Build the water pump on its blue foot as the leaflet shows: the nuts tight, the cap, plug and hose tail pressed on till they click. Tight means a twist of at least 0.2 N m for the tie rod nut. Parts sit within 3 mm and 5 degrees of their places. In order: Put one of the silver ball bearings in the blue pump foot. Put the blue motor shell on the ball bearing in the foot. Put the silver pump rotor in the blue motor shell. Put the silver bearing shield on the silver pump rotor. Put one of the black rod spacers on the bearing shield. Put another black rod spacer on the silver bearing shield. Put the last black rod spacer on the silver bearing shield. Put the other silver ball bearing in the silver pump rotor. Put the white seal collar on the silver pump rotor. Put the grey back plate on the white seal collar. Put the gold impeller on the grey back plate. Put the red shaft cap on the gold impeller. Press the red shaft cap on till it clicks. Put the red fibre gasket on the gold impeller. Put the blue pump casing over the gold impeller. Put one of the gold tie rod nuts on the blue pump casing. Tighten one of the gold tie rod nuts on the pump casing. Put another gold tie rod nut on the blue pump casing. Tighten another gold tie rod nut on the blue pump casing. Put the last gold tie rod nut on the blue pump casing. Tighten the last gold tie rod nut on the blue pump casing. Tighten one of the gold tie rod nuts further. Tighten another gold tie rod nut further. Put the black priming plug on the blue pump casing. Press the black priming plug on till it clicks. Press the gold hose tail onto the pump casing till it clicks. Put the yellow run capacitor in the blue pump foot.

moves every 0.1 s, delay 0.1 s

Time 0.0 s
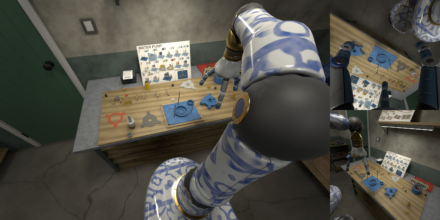C551 R551589350500600499404500474142t500418647i571541647m429541647e531528272

hold
B501497500
B505490500
B511479500
B517469500
B521460500
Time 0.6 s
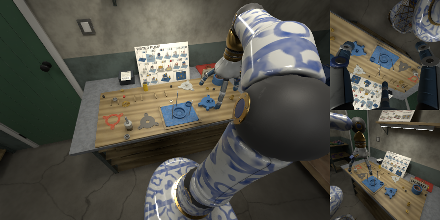C551 R551589350500600499404500474142t500418647i571541647m429541647e530528271

B524453500
B527447500
B529444500
B530441500
B530442499
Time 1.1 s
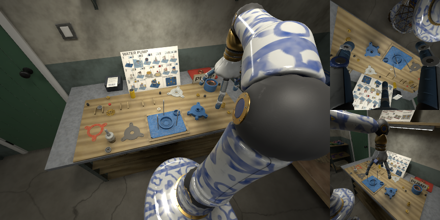C551 R551589350500600499404500474142t500418647i571541647m429541647e528528269

B528445499
B527449500
B523455500
B519462500
B514471500
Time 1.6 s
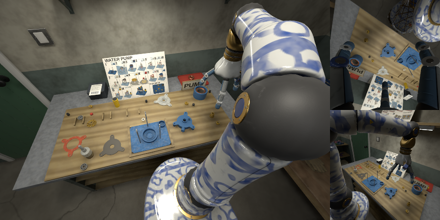C551 R551589350500600499404500474142t500418647i571541647m429541647e529528270

B510482500
hold
hold
hold
hold
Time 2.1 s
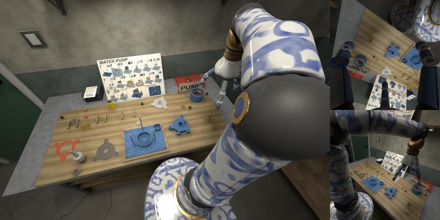C551 R551589350500600499404500474142t500418647i571541647m429541647e531528272

hold
hold
hold
hold
R487498496t500505500i496498500m504498500
R472497490t500510500i491495500m509495500
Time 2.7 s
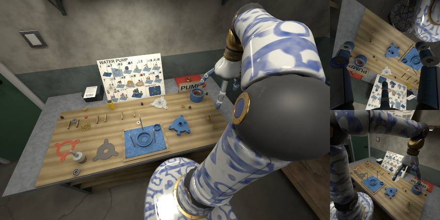C551 R551589350500600499404500474142t500418647i571541647m429541647e531528272

R460500486500501500500t500512500i490494500m510494500
R453505484t500510500i491495500m509495500
R449508483500501501500t500507500i491495500m509495500
R449508483t500505500i491495500m509495500
R448509484t500505500i491495500m509495500
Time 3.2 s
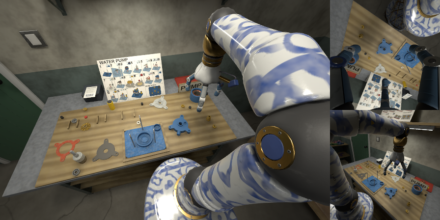C551 R530590343501600500403501475118t500433647i558533647m442533647e535528262

R448510485499501501500t500506500i491495500m509495500
R448511485t500507500i491494500m509495500
R448511485t500508500i491494500m509494500
R450511483500501501500t500508500i490494500m510494500
R451511480t500508500i490494500m510494500
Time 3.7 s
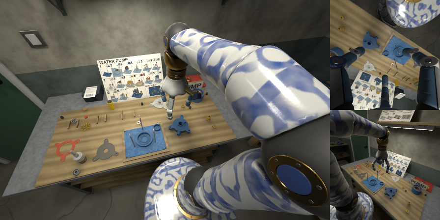C551 R503596334501600500403501476091t500442647i544525647m456526647e534528260

R451512479t500508500i489494500m510494500
R450512481499501502500t500508500i489494500m511494500
R449512483t500510500i495497500m505497500
R449513483500501501500t500512499i495497499m505497499
R449513483500501501500t500512500
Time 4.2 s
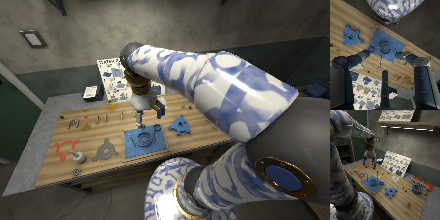C551 R476602324501600500403501478060t500455647i530517647m470517647e530528264

R449513483t500504499i492495498m508495498
R449514483t500514495i478488491m522488491
R450515483499501501500t500503500i501501501m500500501
R450515483t500512498i492495497m509495497
R449515483500501501500t500496502i512507504m488507504
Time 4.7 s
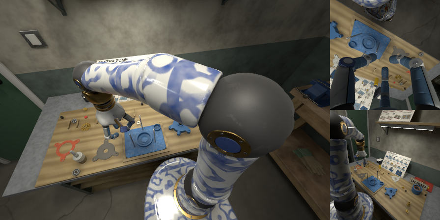C551 R449609314501600500402501479027t500472644i516509642m484509642e517528274

R449516483
R450516483500501502500t500494502
R450517484
R450518484500501501500
R451519484
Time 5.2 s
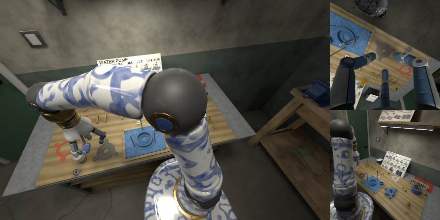C551 R423618305501600500402501481047t500468647i527516646m473516646e498533284

R451520484500501501500e458522504
R452521484
R454524485
R459530487
R465537489500501501500
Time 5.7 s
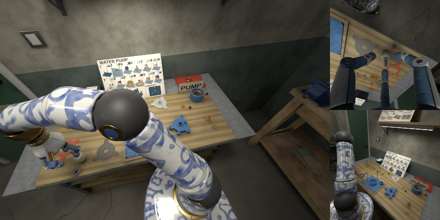C551 R397629296501600500402501482048t500468647i528516646m472516646e475546286

R479545494
R493550499
R500547502
R500537502
R500520501
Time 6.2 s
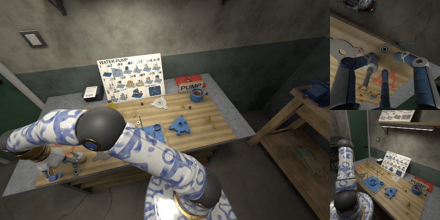C551 R388652292501600500401501483048t500468647i528516646m472516646e463559287

R501507500
hold
hold
R502503498
R503508497
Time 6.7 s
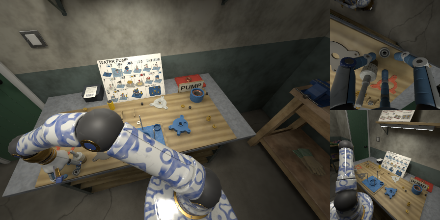C551 R388658292500600500401500483048t500468647i528516646m472516646e462560288

R502514497
R501518499500499501500
R500517500
R501513500
R500506500
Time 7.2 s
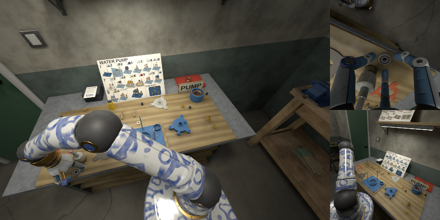C551 R389665291500600500402500482048t500468647i528516646m472516646e460562288

R500501500
hold
hold
Rt500505500i496498500m504498500
hold
Rt500505500i496498500m504498500
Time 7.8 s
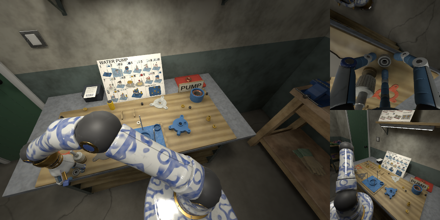C551 R389667291499600500402500482044t500470647i526515646m474515646e460563288

Rt500505500i496498500m504498500
Rt500505500i496498500m504498500
Rt500505500i496498500m504498500
Rt500505500i496497500m504498500
Rt500505500i496497500m504497500
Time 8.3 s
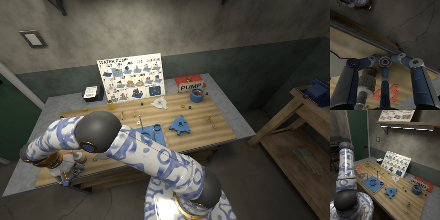C551 R389667291499600500402500482031t500478647i521512646m479512646e460563288

Rt500501500i500499500m504497500
Rt500504498i496497498m504498498
Rt500510495i488493494m511493494
Rt500513494i484491492m514492493
R500493500
R500480500
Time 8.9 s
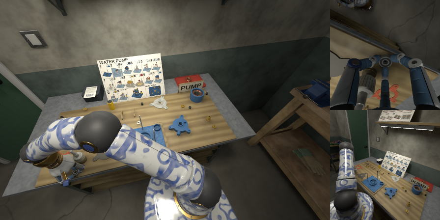C551 R389667291499600500402500482026t500480646i519511646m482511646e460563288

R501466500
R501454500
R503449501t500513494i484490492m515491492
R507449504t500514493i482489490m517490490
R516455509t500516493i480488489m519489489
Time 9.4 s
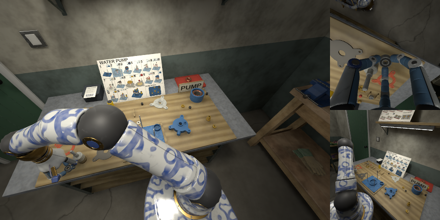C551 R389647292499600500402499482026t500480646i519511646m482511646e466555287

R529465515
R538472521
R542478523
R544482524
R544484525500501499500
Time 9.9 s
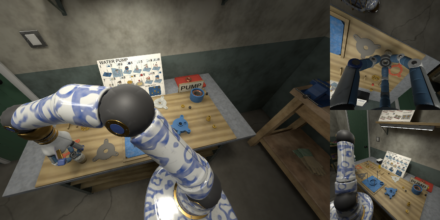C551 R405629300499600500402499482025t500481646i519511646m482511646e482542287

R545486526
R546488526
R547490526
R547492526
R546494526
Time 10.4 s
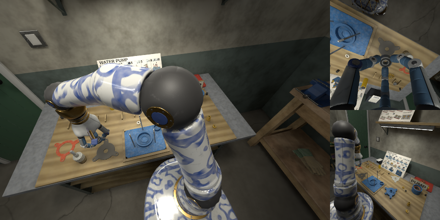C551 R429622314499600500402499483025t500481646i519511646m482511646e501533285

R547495526
R547498526
R547500526
R545506525
R543514524
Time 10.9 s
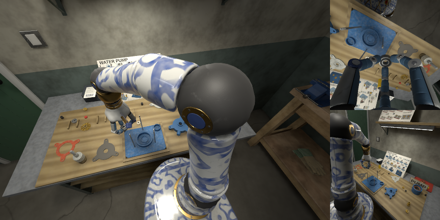C551 R454620328499600500402499483025t500481646i519511646m482511646e514529280

R533526519
R517540510
R505549504
R500552501m519490490
R500548500
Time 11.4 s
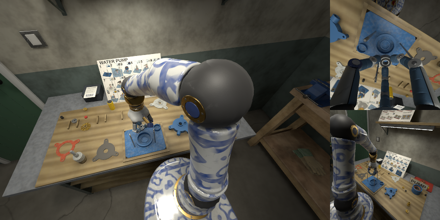C551 R468637336499600500402499483025t500481646i519511646m482511646e514530285

R500540499
R500527499
R499511499
hold
R500499500
